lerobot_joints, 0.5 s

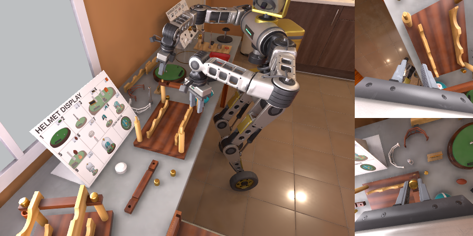R joints 96 -7 -91 55 -98 91 86, 541 59 219, 23 -10 -97, -41 -91 0, 22. L joints 90 69 -84 108 -88 96 -112, 409 330 200, 0 0 -100, 49 -87 0, 39. Torso joints 404. Base. Camera 550 1035 785, -7 -74 -67, -100 9 0
{"right_j1.pos": 96.4, "right_j2.pos": -7.1, "right_j3.pos": -91.5, "right_j4.pos": 54.9, "right_j5.pos": -98.0, "right_j6.pos": 90.7, "right_j7.pos": 86.1, "right_grip.pos": 20, "left_j1.pos": 89.6, "left_j2.pos": 69.4, "left_j3.pos": -83.7, "left_j4.pos": 108.1, "left_j5.pos": -88.1, "left_j6.pos": 95.8, "left_j7.pos": -111.7, "left_grip.pos": 35, "t1.pos": 404.4, "forward.pos": 0.0, "left.pos": 0.0, "turn_left.pos": 0.0}

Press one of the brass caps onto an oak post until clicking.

{"right_j1.pos": 95.4, "right_j2.pos": -7.6, "right_j3.pos": -92.1, "right_j4.pos": 54.8, "right_j5.pos": -98.9, "right_j6.pos": 89.3, "right_j7.pos": 86.4, "right_grip.pos": 0, "left_j1.pos": 89.6, "left_j2.pos": 69.4, "left_j3.pos": -83.7, "left_j4.pos": 108.1, "left_j5.pos": -88.1, "left_j6.pos": 95.7, "left_j7.pos": -111.7, "left_grip.pos": 35, "t1.pos": 404.4, "forward.pos": -0.2, "left.pos": -0.1, "turn_left.pos": 0.0}
